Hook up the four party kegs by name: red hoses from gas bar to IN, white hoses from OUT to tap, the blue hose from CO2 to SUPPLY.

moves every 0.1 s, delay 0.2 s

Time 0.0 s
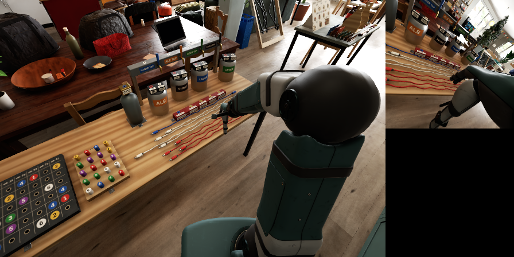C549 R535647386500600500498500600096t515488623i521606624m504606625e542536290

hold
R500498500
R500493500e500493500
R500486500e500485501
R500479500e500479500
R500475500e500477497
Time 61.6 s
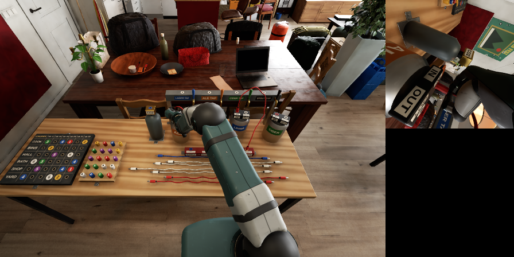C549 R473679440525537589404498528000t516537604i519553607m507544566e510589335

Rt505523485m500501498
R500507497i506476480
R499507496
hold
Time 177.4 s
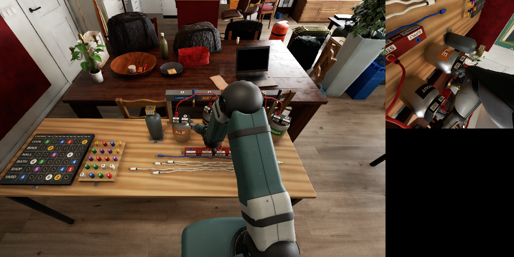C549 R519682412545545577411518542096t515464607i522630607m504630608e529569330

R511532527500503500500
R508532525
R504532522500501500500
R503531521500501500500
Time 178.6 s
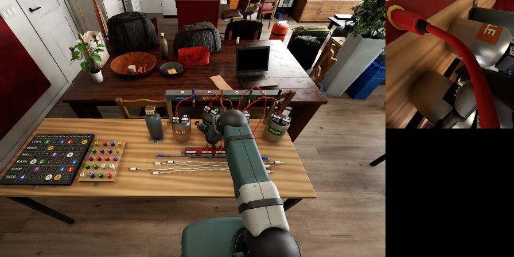C549 R528714440551545573414519548096t515464607i522630607m504630608e532607344

R504502515
R502501510500501500500
R501501505
R500500501
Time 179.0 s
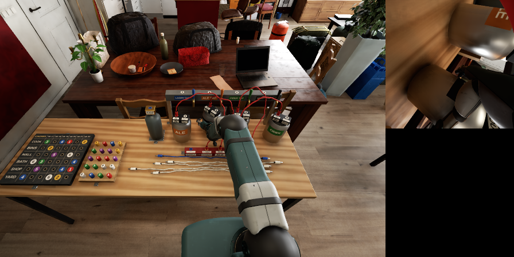C549 R531715447552545573415519550096t515464607i522630607m504630608e533612344

hold
hold
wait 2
R499501501
R498501501
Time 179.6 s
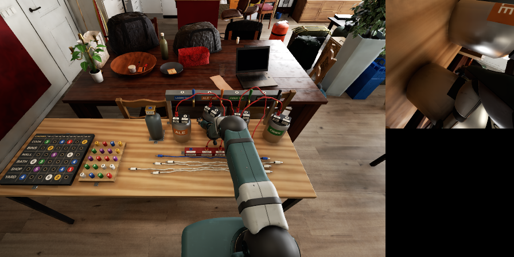C549 R531715447552545572415519550096t515464607i522630607m504630608e534612344

hold
hold
hold
Rt500504504i500493506m500494505
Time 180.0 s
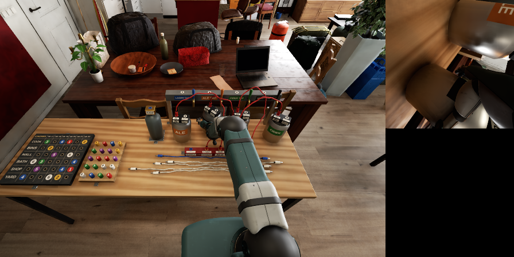C549 R530715448552545572415519549096t515464607i522630607m504630608e533612344

R501500500t500512510i500487511m500488510
Ri500487510m500488510
Rt501510507i500489507m500488509
Rt501506504i500496502m500494504
Ri499495502m500498500
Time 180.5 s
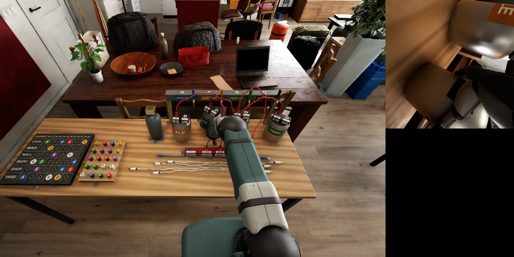C549 R530715448552545572415519549096t515476617i522618617m504617620e533612344

Rt499504501i499488505m500495500
Rt500515504i499481506m500490501
Rt501519506i499478507m500489502
Rt501517505i499478506m500488503
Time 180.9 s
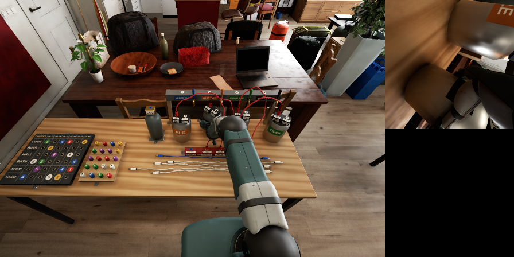C549 R530715448552545573415519549096t516483619i521614619m504614620e533612344

Rt500522505i499475507m500487504
Rt500523505m500487504
hold
Rt500520504i499477506
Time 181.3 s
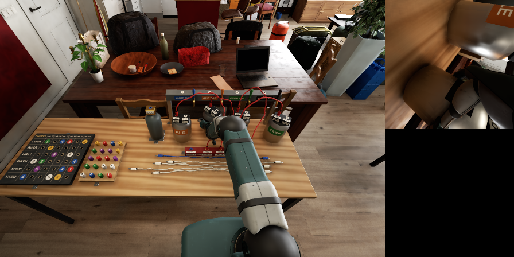C549 R529715447552545573415519549096t516483620i521613620m504613621e533612344

Rt499516503i500481506m501490502
Rt499518504i500481506
R504500501500501500500t500529505i499474506m501487502
R501501502500500500500t500530505i499473506
R499501503t499537505i499469508m501483504
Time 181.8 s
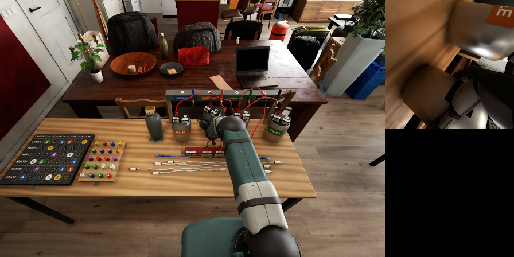C549 R528715448551546573415518549096t516482620i521611621m504610622e532612344

R498500503501499499500
R498500503t498540505i499472506m501486503
Rt497539505i499474505
R500499501
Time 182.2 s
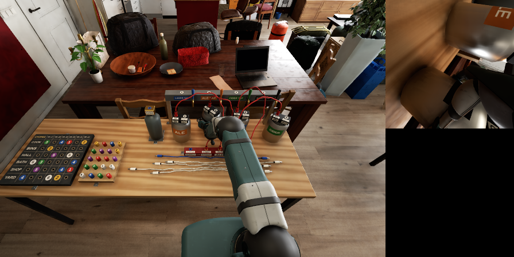C549 R526715448551545574414518548096t517480619i521607624m504607625e531613344

R499498500
R497497497
R495497493500499500500t496539505i500474506m501487501
R493497490
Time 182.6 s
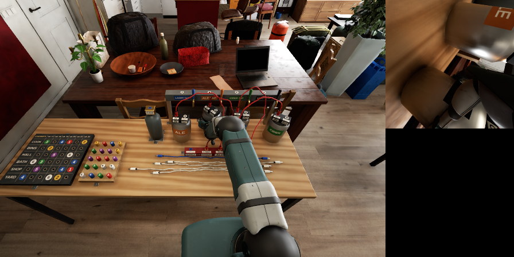C549 R527715447551545573414518548096t518482621i521608623m504609625e532612344

R492497488t495539503
R493499489500498499500
R494500491t494527502i500486503m500493500
R495502493t494515501i500493501m500497500
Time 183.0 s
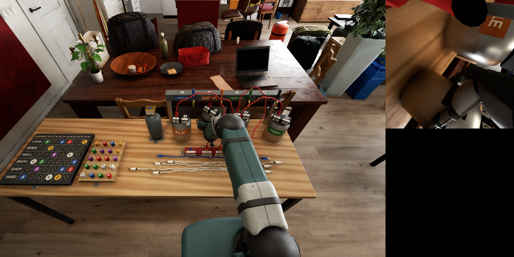C549 R524714443550545574414518547096t517490623i521599626m505602625e530609344

R498503497t494503499i501503499m500501500
Rt496491497i501509498m499506500
Rt499488496i501511497m499506500
Rt502503503i499494499m500491500
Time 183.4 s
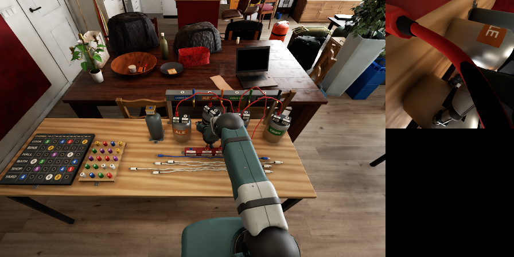C549 R523715441549545575413518546088t513495623i521595627m504601625e530608344

Rt503501503i499504499m500499500
Rt502503502m500501500
Rt501499500
hold
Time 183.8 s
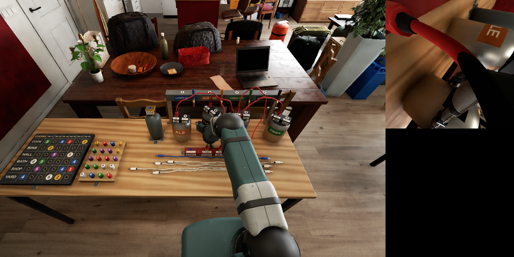C549 R523715441549545575413518546093t515492624i521600626m504600626e530608344

R500500499
hold
hold
hold
Rt500491496i500512494m500512495
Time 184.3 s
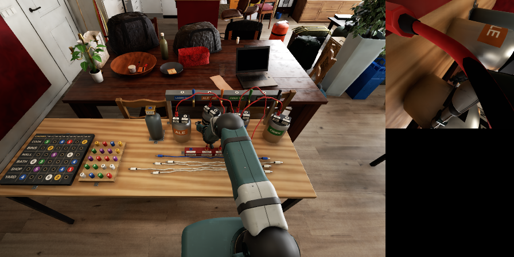C549 R523715441549545575413518546096t515491624i521602625m504602625e530608344

Rt500482491i500526484m500522487
Rt500477486i500521486
Rt498484489i500513489m500514490
Rt500492493i500504496
Rt500496496
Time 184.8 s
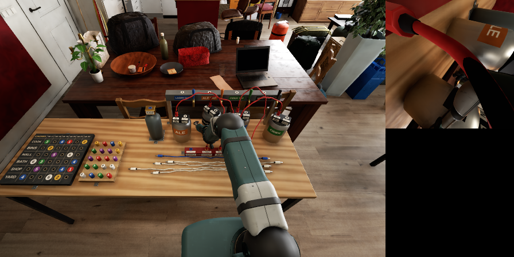C549 R523715441549545575413518546096t515472614i521624612m504623614e530608344

hold
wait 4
R501500501501500500500
R502500504502500500500
R504500506503500500500
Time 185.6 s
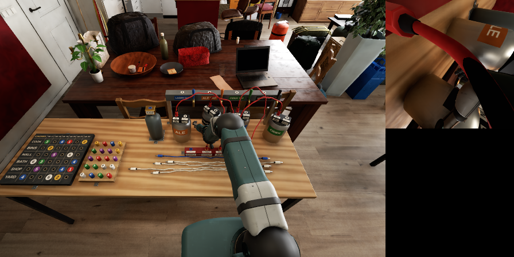C549 R523715441549545575413518546096t515466609i521627609m504627611e530608344

R505500508504500500500
R506500510505501499500
R507500512506501499500
R507500513506501499500
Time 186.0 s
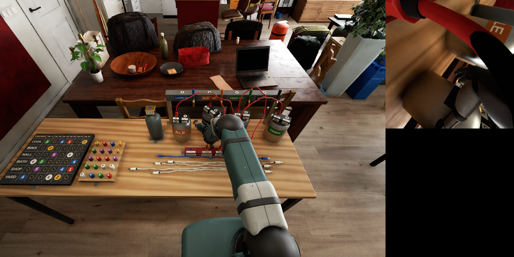C549 R525715444550540577414516548096t515466609i521627609m504627611e531612344

R506501511506501499500
R504500509505500500500
R502500506503500500500
hold
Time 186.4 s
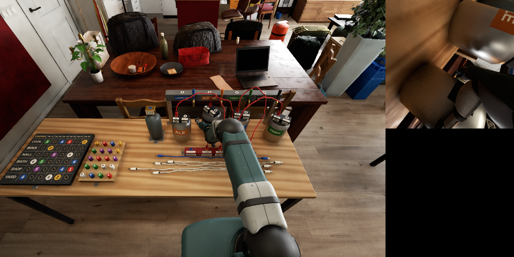C549 R528715449551535579414514550096t515466609i521627609m504627611e532617344

hold
hold
R497501502t500501501i500494505m500495505
R496501503i500488509m500489509
Ri500488509m500488509
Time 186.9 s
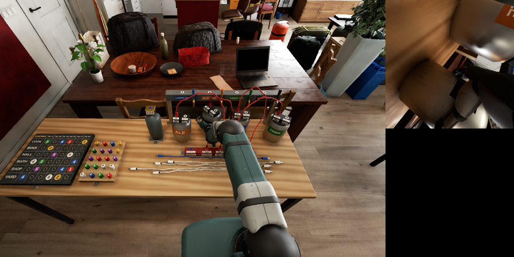C549 R529715450551534579414513550096t515466608i521626610m504626612e533618345

Ri500488508m500487508
Ri500490506m500491505
Rt500506505i500499500m500501499
Rt500507504m500504497
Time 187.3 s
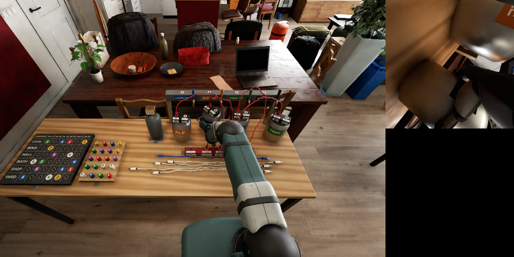C549 R528715450551534579414513550096t516465609i521614620m504613622e532618345

R500499501t499505503i500502498m500503497
R501498499i500501499
R503498496t499500500i500495502m500496502
R505497494t499504502
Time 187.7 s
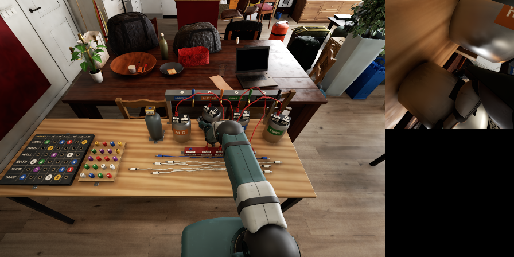C549 R527715449551534579414513549096t516473614i521614619m504615619e532617344

R506498492i500496502
R506499492501501500500
R506500492t500502501i500494502m500496501
R505500493t500502501i500492503
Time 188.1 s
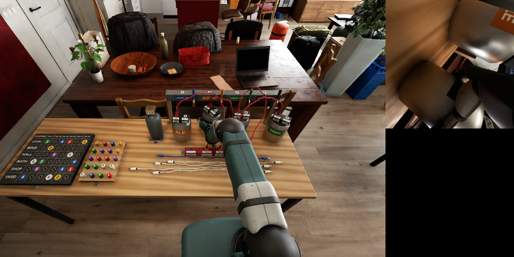C550 R529714447551534579414513550096t515477616i521614619m504615621e533614344

R504500495t500503501i500490504m500492502
Rt500503501
Rt500503502i499489505m500491503
R501500500500500500500t500503502i499488505 B500500500
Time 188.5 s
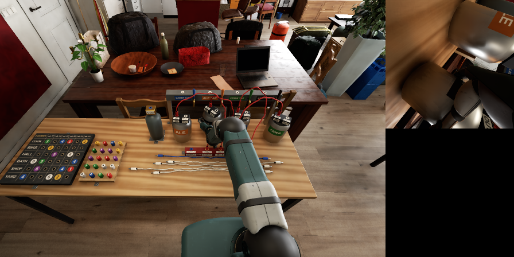C549 R530714445551533579415513550096t515481618i521616619m504618620e533614344

Rt500504502m500491502
Ri500489503
Rt500507502i500487505m500490503
hold
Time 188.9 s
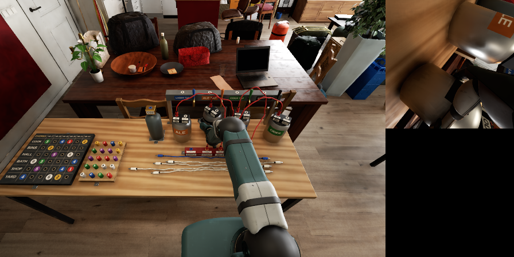C549 R529714445551534579414513550096t515484620i521612621m504613622e533613344

Rt501504502i500493503m500495502
R504500501t499500500i500499500m500500499
R504501503t499498499i500503498m500503498
R504502504t502497499i500503498m500503498
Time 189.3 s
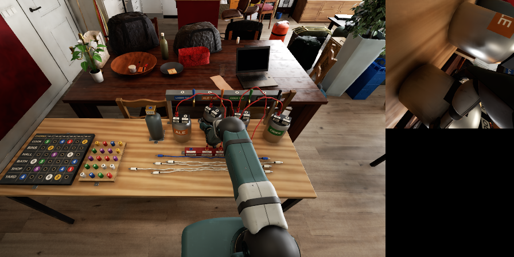C549 R529713445551534579414513550096t515485620i522610622m504612623e533613344

R504502506501501500500t500498499
R503502506t499499499
R501501505
Ri499498501
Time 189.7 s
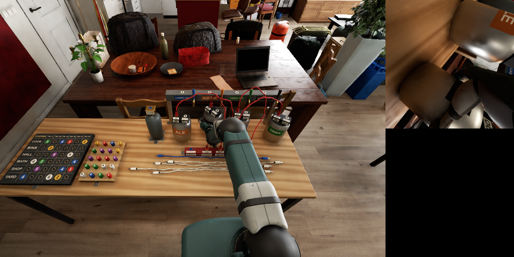C549 R530714447552533579415513551096t516482619i522615619m504615621e533615344

Rt501501500i499498500
Ri499497500
Rt500501500
Rt498498500i500501500m500491505
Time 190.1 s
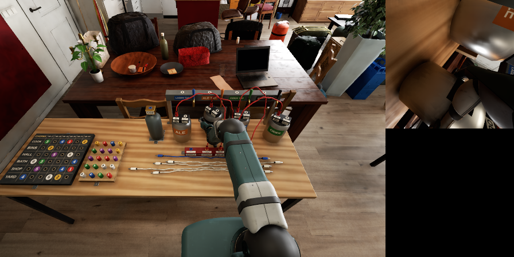C549 R531714448552533579415513551096t516481618i521614619m504615621e534616344

Rt499508503i500496502m500495501
Rt500528506i499484505m500490501
Rt501547505i499472506m500485501
Rt501549504i499472505m500484501
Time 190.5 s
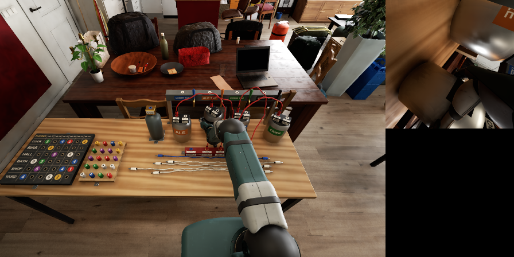C549 R531714448552533579415513551096t516482619i521612620m504612622e533616345

Rt501549503i499471505m500482502
R499501501
hold
hold
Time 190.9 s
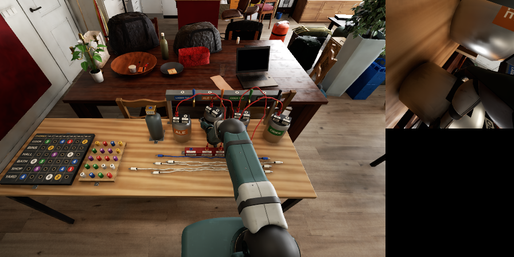C549 R531714448552533579415513551096t515484620i521612620m504612622e534616345

R498498501
R498496501
R498493500
R499491499
R499491497i498469506m499481502
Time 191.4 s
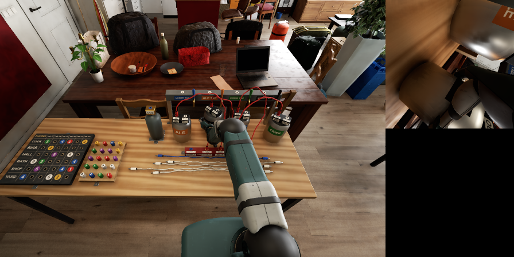C550 R531714447552534578415513551096t517485621i522613619m505613622e534615344

R499491495502500501500
R499492493t497544501i497467507m498478503
R499492492
R500493493t496542501i497465507
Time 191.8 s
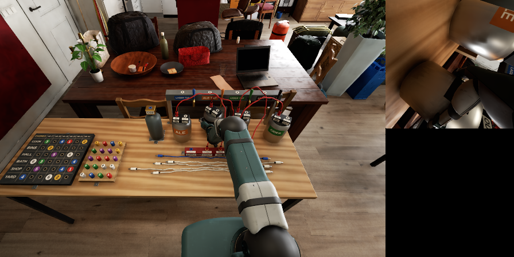C550 R531713445552534579415514550096t520488622i523615619m506615621e534612343

R501493495
hold
hold
R502493497
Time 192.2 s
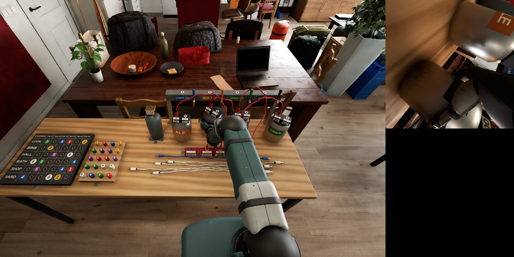C550 R530713444552534579415514550096t519488622i524615619m506615621e533612343

R502492495
R502492492
R501492489t498546500i497468506m498479503
R501493487502500501500
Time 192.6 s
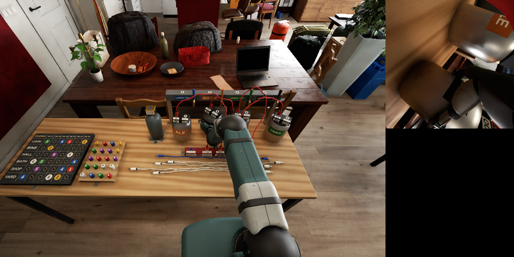C550 R530713442551534579414513550096t520488622i524614619m506615621e533611343

R501493486
R500494485
R500495485t496542500i498470506m499480503
R500496486500500500500t496540501i498471506m499481503
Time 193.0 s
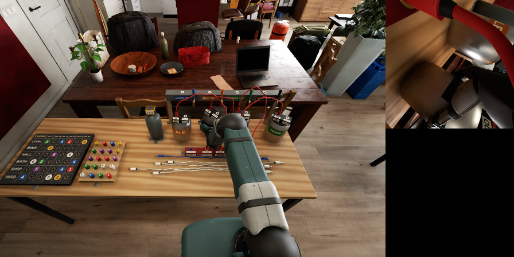C550 R529712439551533579414512550096t521489623i523614619m505615621e533609343

R500497487t495538501i499472506
R500501490t495535501i499474506
R501505493t495531501i499475506m501474503
R504507497t500523499i499475505m501476501
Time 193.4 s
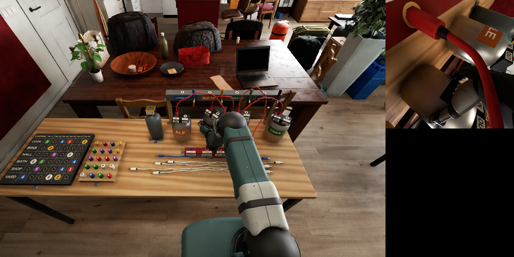C549 R529712435550533580414512549076t518509625i522598624m504602624e532607344

Rt498519498i500481501m500482500
Rt498509498i500489500m500487500
Rt498503499i500497499m500491500
R504502502t498499500i500503500m500495501
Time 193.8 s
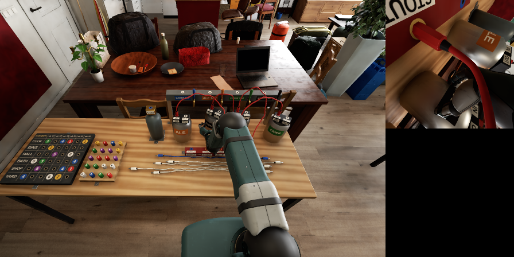C549 R529713435550533580414512549065t517511625i521588626m504594625e532608344

Rt499500500i500501500m500498500
Rt500501500i500499500m500501500
Rt500499501i500501501m500503500
Rt500497501i500504501m500505500
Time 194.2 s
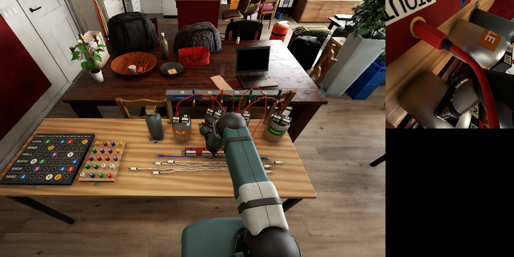C549 R529713435550533580414512549069t517509625i521590626m504595625e532608344

Rt499484499i500513499m500513500
Rt499470492i500528490m500525492
Rt499470489i500529486m500521491
R501500499500500500500t499481491i500516491m500511493
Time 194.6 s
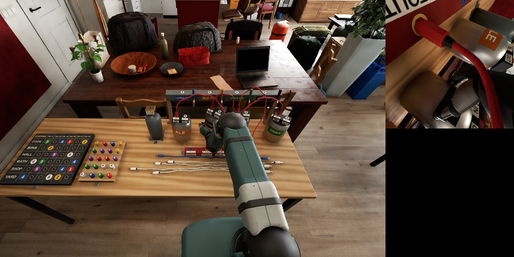C549 R529713435551533580414512550096t517494624i521605624m504609624e532608344

Rt498492495i500504497
Rt499498498i500498501
R500500501
R501500503
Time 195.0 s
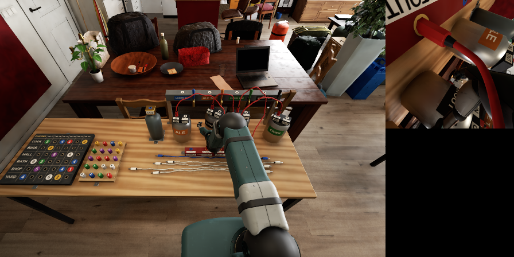C549 R529713435551533580414512550096t515475615i521620616m504620617e532608344

R502501504
R503501505500501500500
R504501507
R504501508
